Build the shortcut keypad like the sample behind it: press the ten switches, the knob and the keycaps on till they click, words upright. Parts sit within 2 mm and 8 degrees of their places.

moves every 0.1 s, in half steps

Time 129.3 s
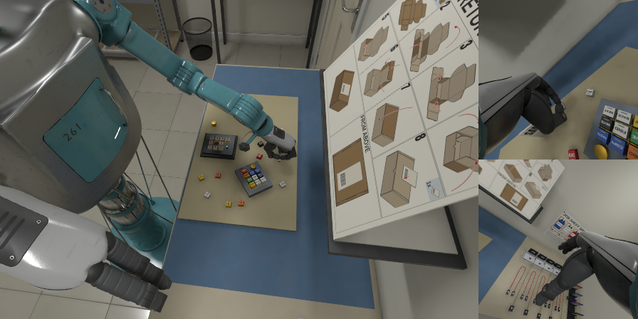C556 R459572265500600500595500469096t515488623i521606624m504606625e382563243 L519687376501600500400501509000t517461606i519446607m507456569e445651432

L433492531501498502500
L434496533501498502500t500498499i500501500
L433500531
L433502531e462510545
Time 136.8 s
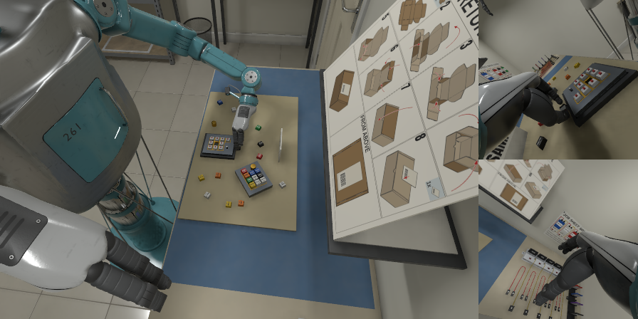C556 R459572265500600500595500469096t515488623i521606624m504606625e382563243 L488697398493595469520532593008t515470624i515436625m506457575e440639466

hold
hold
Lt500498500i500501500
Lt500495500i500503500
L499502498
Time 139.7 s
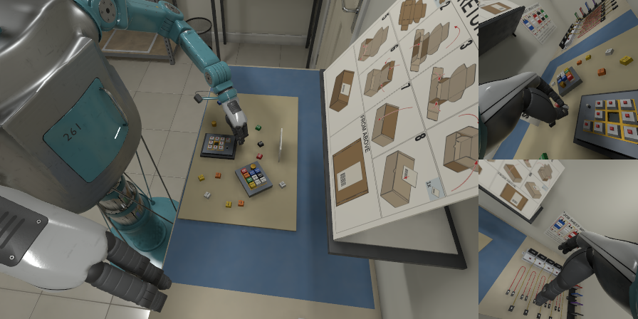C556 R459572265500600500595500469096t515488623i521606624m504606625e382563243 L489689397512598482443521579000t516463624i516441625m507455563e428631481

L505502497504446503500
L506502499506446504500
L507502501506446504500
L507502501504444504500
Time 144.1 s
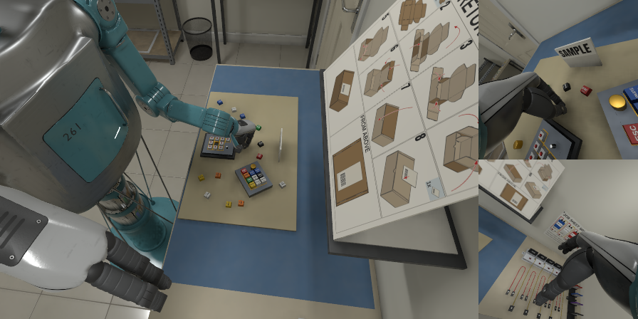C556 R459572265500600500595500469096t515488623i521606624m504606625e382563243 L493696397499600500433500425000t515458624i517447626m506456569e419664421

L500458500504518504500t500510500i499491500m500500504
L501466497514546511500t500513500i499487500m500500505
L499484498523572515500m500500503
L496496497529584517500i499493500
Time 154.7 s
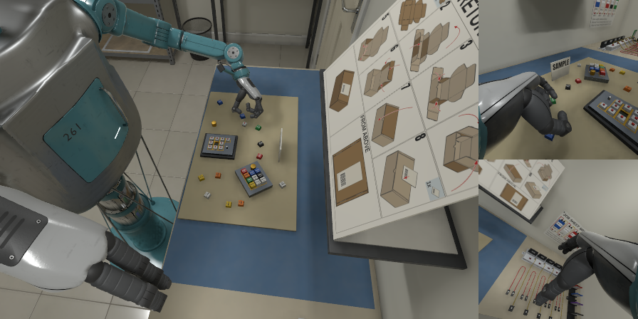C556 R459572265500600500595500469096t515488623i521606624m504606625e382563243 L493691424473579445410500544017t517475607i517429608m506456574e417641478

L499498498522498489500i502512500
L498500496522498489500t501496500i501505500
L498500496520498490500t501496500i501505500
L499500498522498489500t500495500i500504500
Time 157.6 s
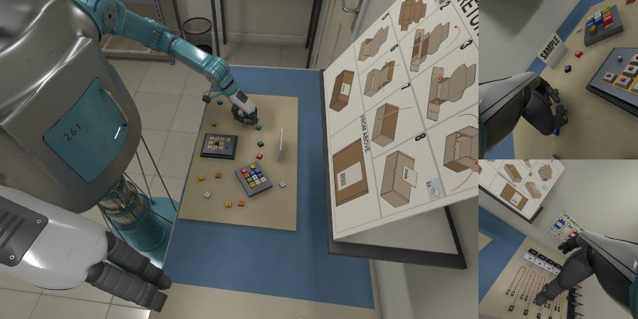C556 R459572265500600500595500469096t515488623i521606624m504606625e382563243 L493700424500600500409500541001t518465606i518441608m506456574e414642478

hold
hold
hold
Lt500496500i500505500
hold
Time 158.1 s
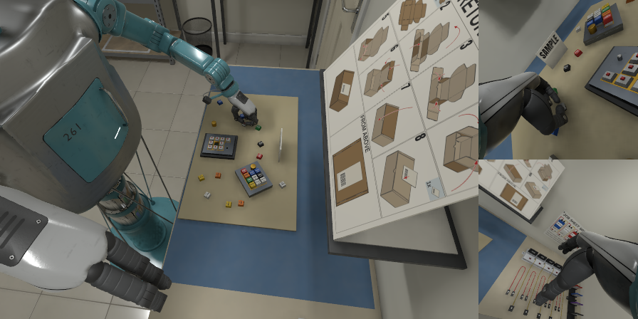C556 R459572265500600500595500469096t515488623i521606624m504606625e382563243 L493700424500600500408500540000t518463606i518443608m506456574e414643477

Li501505500
Lt500498500i501505499
Lt500498500
Lt500502500i500501500
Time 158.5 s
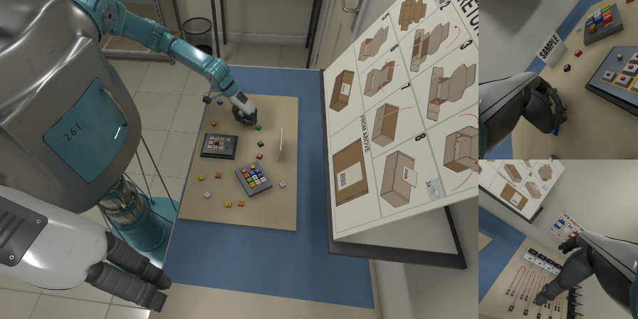C556 R459572265500600500595500469096t515488623i521606624m504606625e382563243 L493700424500600500408500540000t518461607i519446608m506456574e414643477

Lt500500499i500502499m500500499
Li500502498m500500497
Lt500498499i500503499
Lm500500497
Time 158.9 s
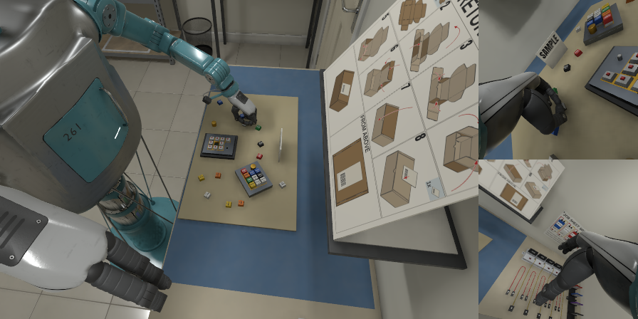C556 R459572265500600500595500469096t515488623i521606624m504606625e382563243 L493700424500600500408500540000t517462606i519447608m506456571e414643477

Lm500500497
hold
hold
L500500500
L500496500
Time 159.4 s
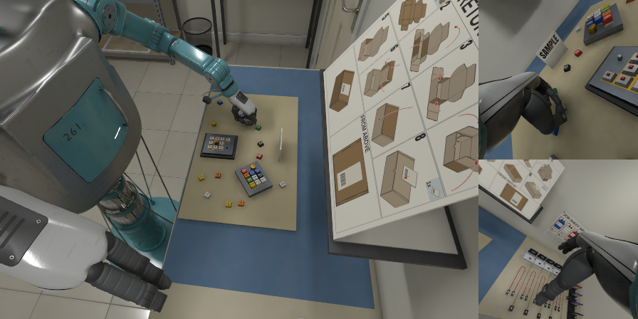C556 R459572265500600500595500469096t515488623i521606624m504606625e382563243 L493700424500600500408500540000t517462606i519448608m506456568e414643477

L500492500
L500490500
L499488498
L496486497
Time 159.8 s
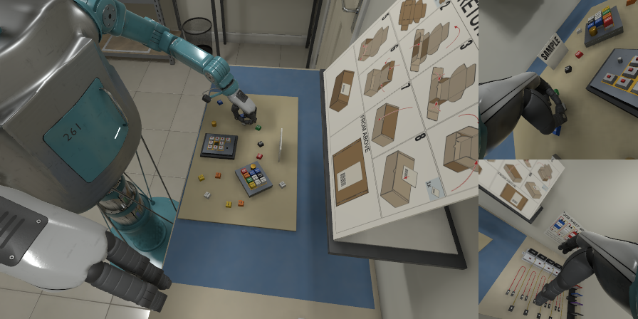C556 R459572265500600500595500469096t515488623i521606624m504606625e382563243 L493698424500600500408500540000t517462606i519448608m506456568e414642478

L492482493500496500500
L487482487500494500500
L479482479500490500500
L471484474501488502500
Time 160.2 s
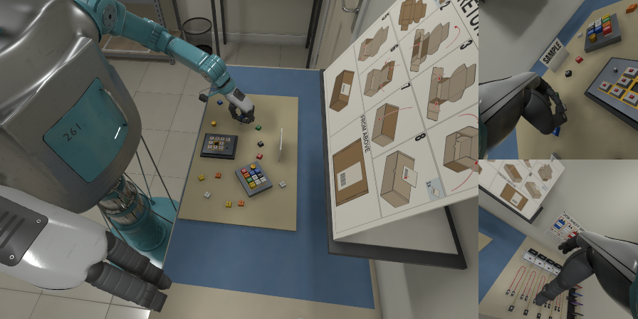C556 R459572265500600500595500469096t515488623i521606624m504606625e382563243 L490695421500600500407500536000t517462606i519448608m506456568e412643477

L467484469501486502500
L465486466500486500500
L463490462500484500500
L462492463500484500500
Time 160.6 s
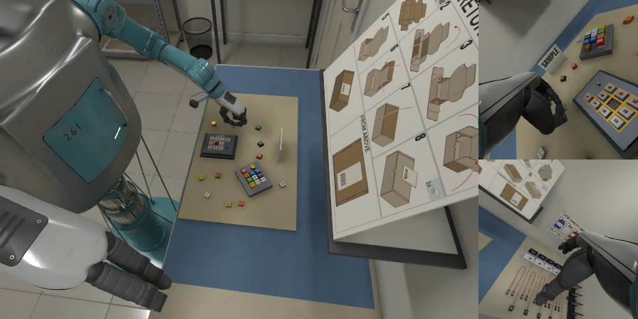C556 R459572265500600500595500469096t515488623i521606624m504606625e382563243 L483692414500600500403500526000t517462606i519448608m506456568e408649473

L462492463500484500500
L462494463500486500500
L465498466500486500500
L469500469500486500500
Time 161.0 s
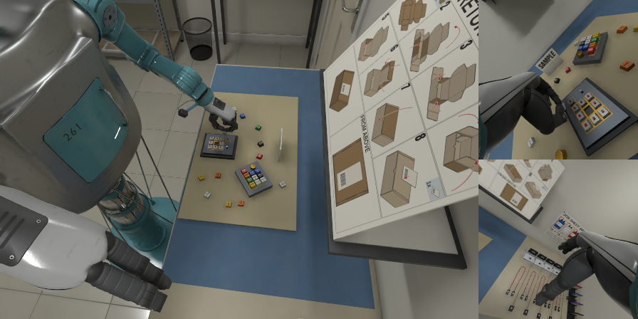C556 R459572265500600500595500469096t515488623i521606624m504606625e382563243 L475690407500600500401500515000t517462606i519448608m506456568e403654465

L473502473500488500500
L477504476501490502500
L480506481501492502500
L483506484500494500500
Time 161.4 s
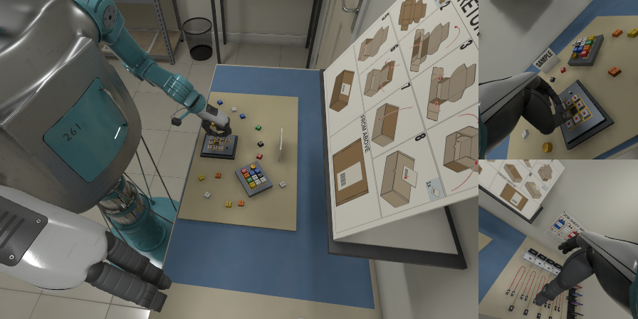C556 R459572265500600500595500469096t515488623i521606624m504606625e382563243 L470691402500600500400500508000t517462606i519448608m506456568e400658459

L488508490500496500500e492502493
L494510492500496500500e496502496
hold
hold
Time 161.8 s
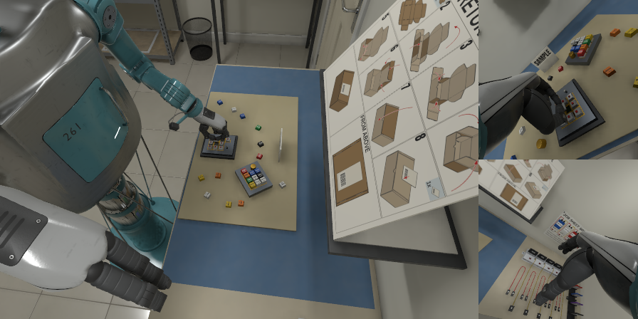C556 R459572265500600500595500469096t515488623i521606624m504606625e382563243 L468693400500600500400500505000t517462606i519448608m506456568e398659457

L500500500
hold
L500502500
L501508497500498500500
L500516496500494500500
L500516496
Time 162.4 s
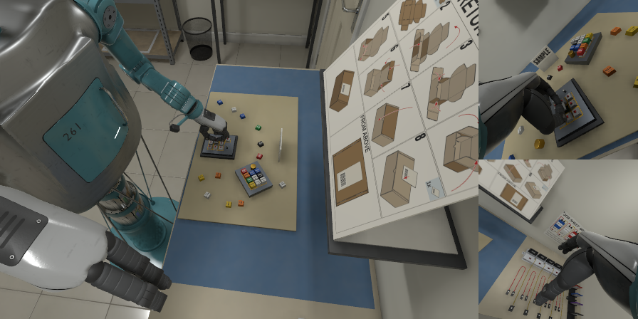C556 R459572265500600500595500469096t515488623i521606624m504606625e382563243 L469694400500600500400500503000t517462606i519448608m506456568e398659456

L499514498
L501510502
L501508502
hold
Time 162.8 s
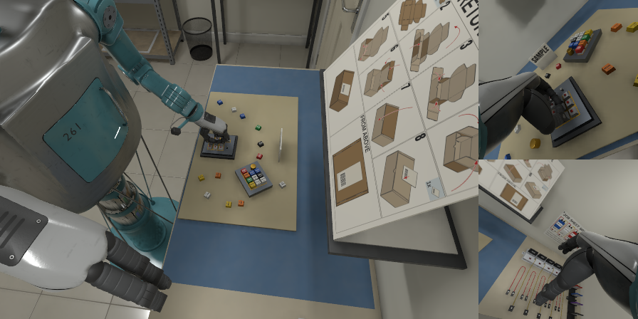C556 R459572265500600500595500469096t515488623i521606624m504606625e382563243 L469697400500600500400500502000t517462606i519448608m506456568e397660456

hold
Li500501499
Lt500499500
Lt500501500i500499500
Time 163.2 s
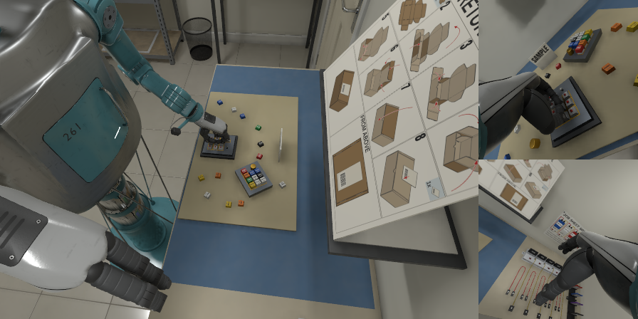C556 R459572265500600500595500469096t515488623i521606624m504606625e382563243 L469697400500600500400500502000t517462607i519448608m506456568e397660456

Lt500502500
Lt500503500i500497500
hold
Lt500499500i499497501
Lt500499500i499497501
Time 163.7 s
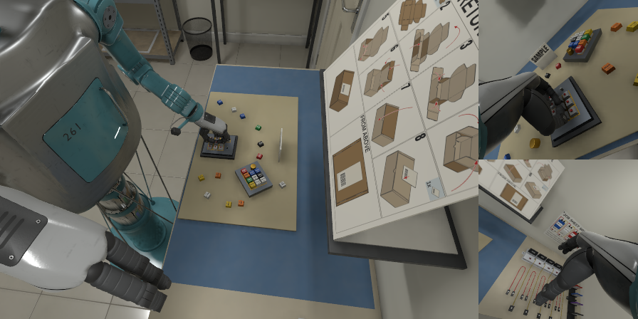C556 R459572265500600500595500469096t515488623i521606624m504606625e382563243 L468697400500600500400500502000t517464607i519446608m506456568e397660456

L500500500
L500492500
L500486500i499498501
L500488500i500498500m500500502
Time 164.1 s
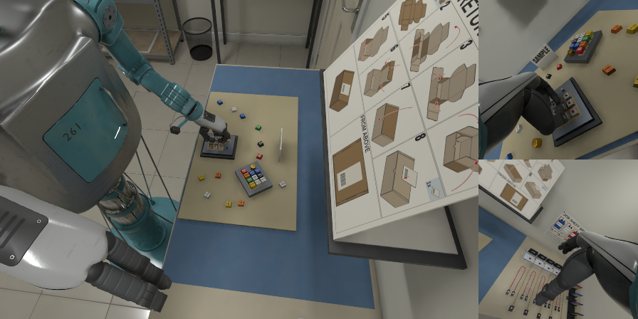C556 R459572265500600500595500469096t515488623i521606624m504606625e382563243 L468695400500600500400500502000t517464607i518443609m506456568e397660456

L500494500
Li500500499m500500502
Lm500500502
Lt500497500i500503500m500500504
L498502501t500495500i500505500
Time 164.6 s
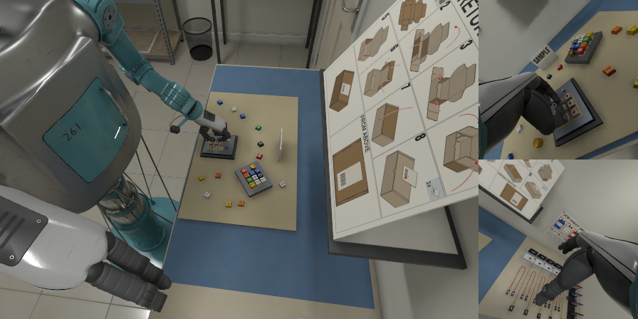C556 R459572265500600500595500469096t515488623i521606624m504606625e382563243 L468695400500600500400500502000t517463607i518443608m506457572e398660456

L497502504
L497504504t500496500i500505500
L500504500t500501499i500501499
L500506500t501495496i501506496m500500499
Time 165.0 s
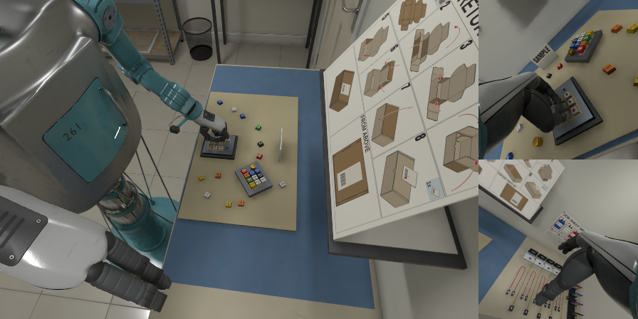C556 R459572265500600500595500469096t515488623i521606624m504606625e382563243 L468695400500600500400500502000t517459607i519447609m506457574e397659456

L500504500t501498498i501503498m500500497
L500504500t502491495i502509495
L500506500t501494497i501506497m500500497
L500510500t500498500i500502499m500500497
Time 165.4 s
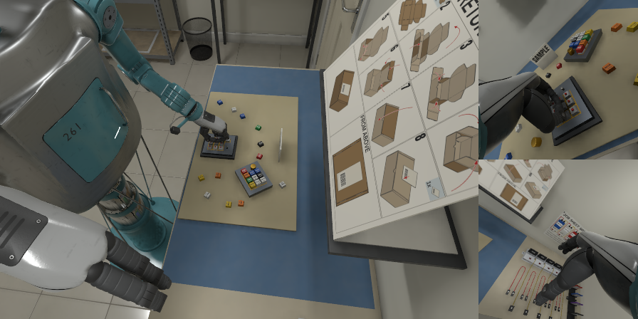C556 R459572265500600500595500469096t515488623i521606624m504606625e382563243 L468696400500600500400500502000t518459606i519448608m506456571e397659456

L500514500m500500497
L498518501t501495498i501505498m500500497
L498520501t502487493i502512493
L498520501t503481488i504518488m500499498
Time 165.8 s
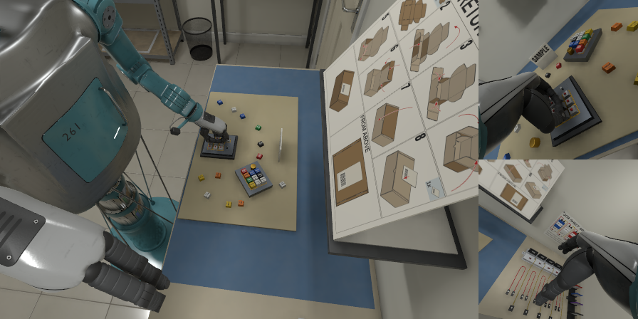C556 R459572265500600500595500469096t515488623i521606624m504606625e382563243 L468697400501600500400501502000t517459605i520449606m506456567e396659456

Lt504480487i504518487m500499498
Lm500500497
Lt504480487i504517488m500500497
L498516501
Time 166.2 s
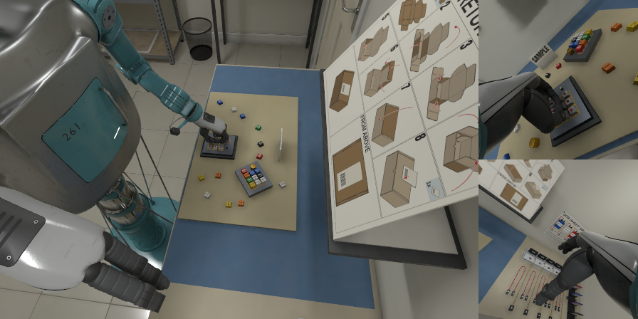C556 R459572265500600500595500469096t515488623i521606624m504606625e382563243 L468697400501600500400501502000t517459605i520449606m506456564e396659456

L498506501t502489493i502509493m500500502
L499494503t501505500i499492500m500501507
L498486510501502502500t499516502i497481501m500501506
L497480521500506500500t499519503i497480502
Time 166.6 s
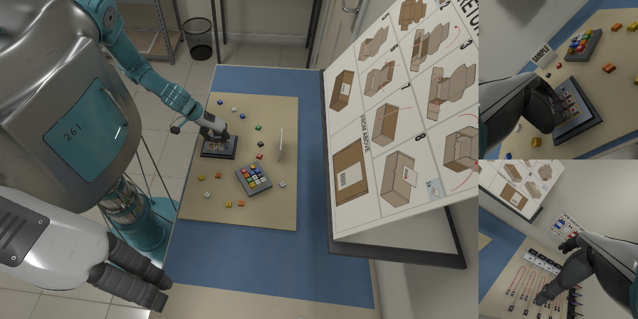C556 R459572265500600500595500469096t515488623i521606624m504606625e382563243 L468696401500600500400500503000t517463605i519442606m506457569e397659457

L493484544500514500500m500500502
L491488563500520500500t500507501m500500505e494444588
L490494574500524500500t500503499i500498500
L489498577500526500500
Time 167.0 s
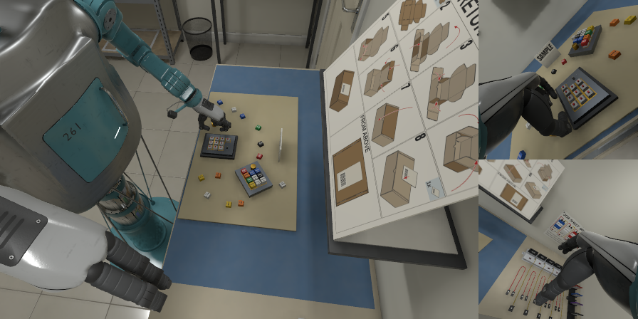C556 R459572265500600500595500469096t515488623i521606624m504606625e382563243 L466693413500600500401500516020t517478607i517428608m506457573e395649473

L491504567498522501500
L493508553498518501500
L495514536500512500500
L496514524502508499500
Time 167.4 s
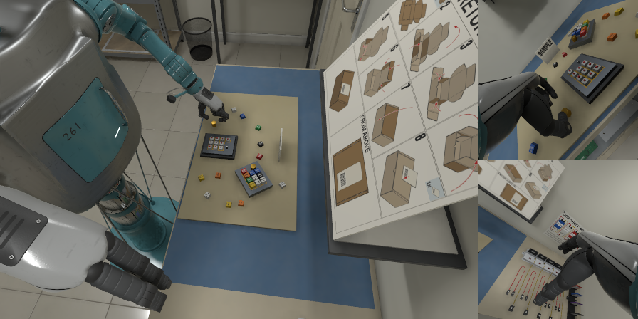C556 R459572265500600500595500469096t515488623i521606624m504606625e382563243 L465695424500600500404500529021t516479606i517428608m506457574e394635486

L499510512
L499504503500500500500
hold
hold
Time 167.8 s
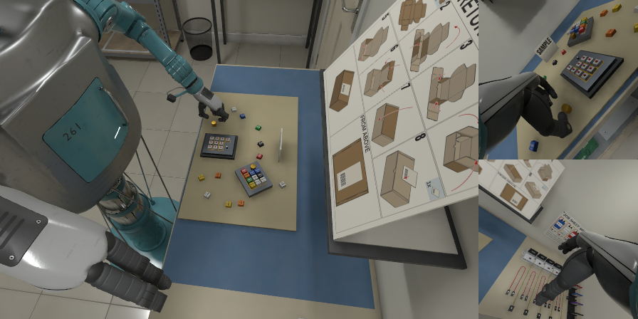C556 R459572265500600500595500469096t515488623i521606624m504606625e382563243 L464696425500600500405500530021t516479606i517428608m506457574e393634486

L500514500t500497500i500503500
L500528500t501495500i501505500
L500528500
L500518500i500505500
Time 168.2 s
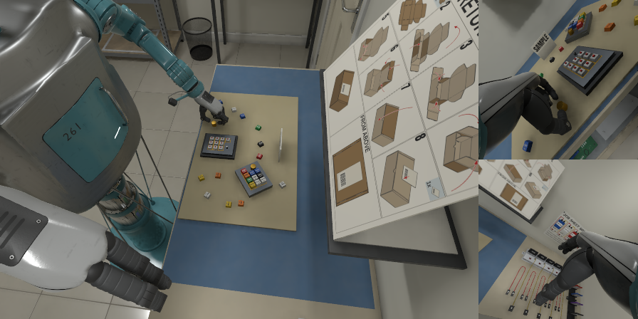C556 R459572265500600500595500469096t515488623i521606624m504606625e382563243 L464701425500600500405500530015t517474606i518432608m506457574e392636485

L500510500t500498500i500505500
L500506500i500505500
Lt500498500i500505500
Lt500497500i500505500
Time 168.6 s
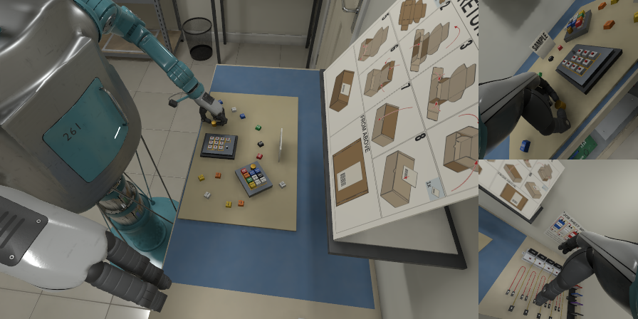C556 R459572265500600500595500469096t515488623i521606624m504606625e382563243 L464702425500600500405500530009t517472606i518438608m506457574e392636484

Lt501496500i501505500
Lt501496500i501505500
Lt500500499i500501500
Lt500499499i500502498m500500498
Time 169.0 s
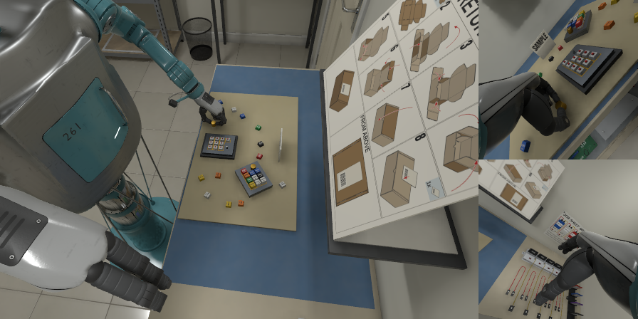C556 R459572265500600500595500469096t515488623i521606624m504606625e382563243 L464702425500600500405500530007t518470606i518441609m506457574e392636484

Lm500500497
L500496500t500497499i500503498m500500497
L501490497m500500497
L506476486500498500500m500500497
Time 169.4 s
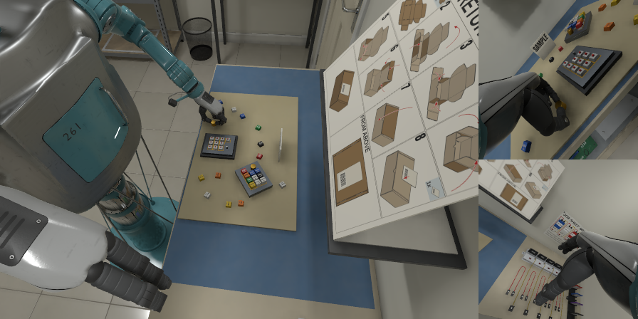C556 R459572265500600500595500469096t515488623i521606624m504606625e382563243 L465700425500600500405500530005t518469606i518441608m507457570e392636485

L516464465500494500500i501504499m500500497
L531460431500488500500
L544464404500484500500m500499498
L550474393500482500500
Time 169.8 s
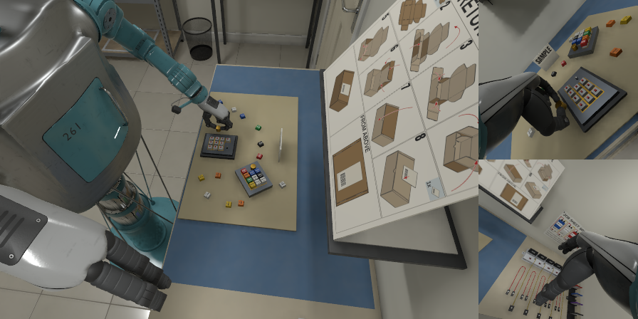C556 R459572265500600500595500469096t515488623i521606624m504606625e382563243 L472693410500600500402500521005t518469606i519441608m507456567e399647475

L546488399500482500500
L533500423500488500500
L520510450500492500500
L509510478
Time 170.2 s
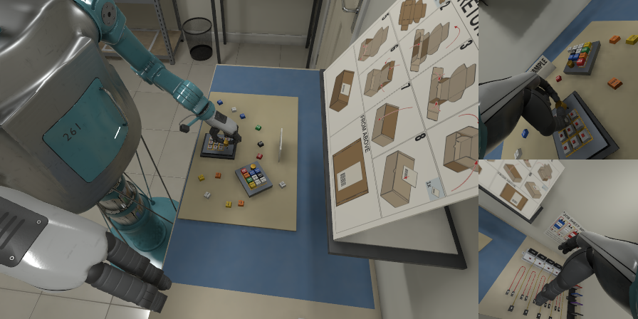C556 R459572265500600500595500469096t515488623i521606624m504606625e382563243 L478693395499600500401499513005t518469606i519441608m507456567e409659455

hold
L500500500
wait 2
L498502501
L498502501499500498500
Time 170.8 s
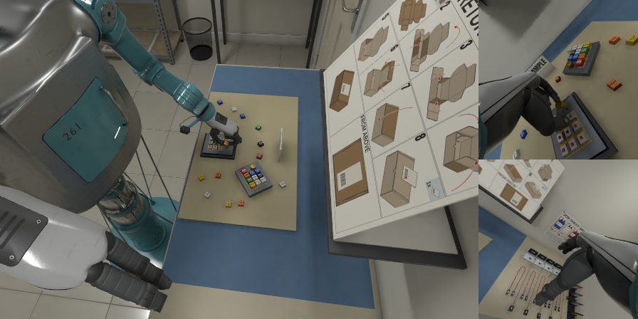C556 R459572265500600500595500469096t515488623i521606624m504606625e382563243 L478693395500600500401500513005t518469606i519441608m507456567e409659454

L498506501
L498510501
L500512500
L500508500
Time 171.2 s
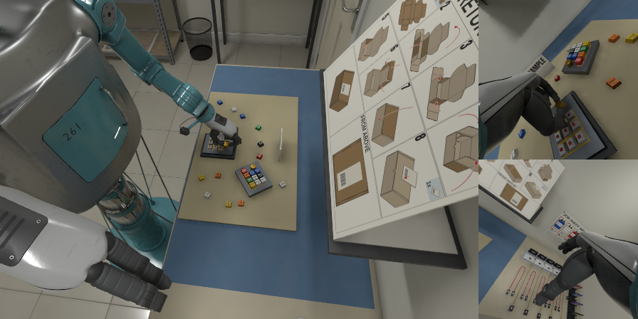C556 R459572265500600500595500469096t515488623i521606624m504606625e382563243 L478695395501600500401501513005t518469606i519441608m507456567e408659455

L500506500
hold
hold
hold
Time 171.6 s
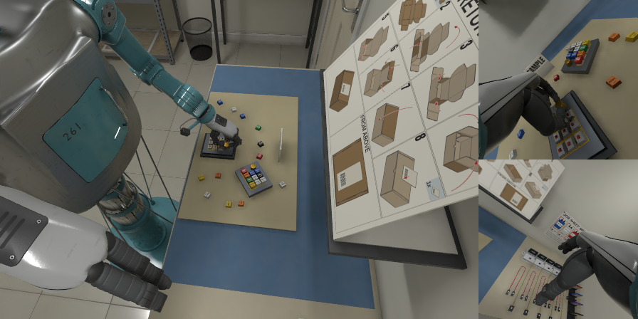C556 R459572265500600500595500469096t515488623i521606624m504606625e382563243 L478696395501600500401501513005t518469606i519441608m507456567e407659455

Lt500499500i500502499
L500502500t500500499i500501500
Lt500501500i500499500
Lt500502500i500499500
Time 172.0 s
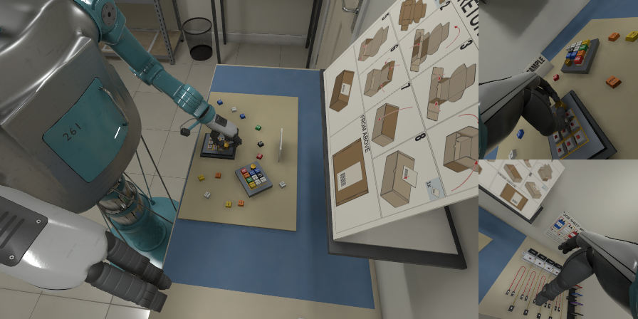C556 R459572265500600500595500469096t515488623i521606624m504606625e382563243 L478696395500600500401501513006t518469606i518440609m507456567e407659455

hold
L498498501
L498488501
L500480500t500498500
